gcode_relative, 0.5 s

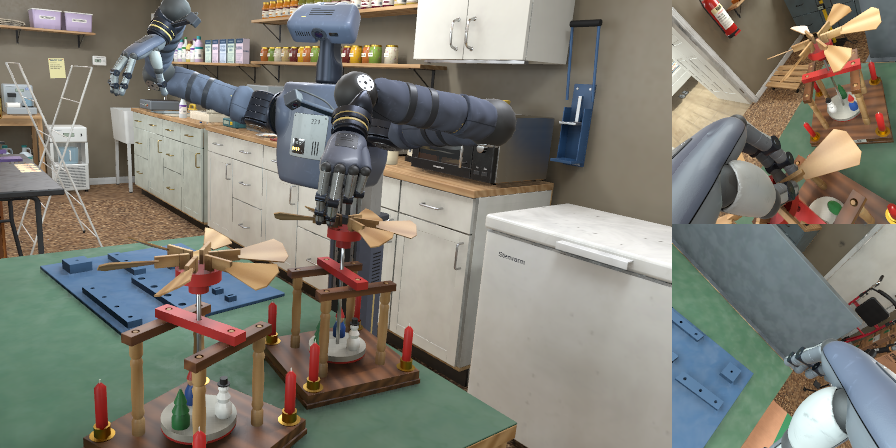R 461 -228 412, 0 0 -100, 100 0 0, 96, tips 15 -12 123, 21 106 124, 4 106 125, -13 107 122, -28 104 102. L 574 475 258, 12 -4 -99, -77 -63 -7, 0, tips 15 -40 124, 23 -55 125, 6 -55 125, -10 -43 56, -22 -42 51. Base. Camera 1237 1057 466, -74 -63 -24, -66 75 5

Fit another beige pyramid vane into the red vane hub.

T2 G91 G1 X-10.9 Y-7.3 Z0.4 A0.0 B1.4 C-25.7 S0.0
T2 M100 (thumb) -1.4 0.1 0.0
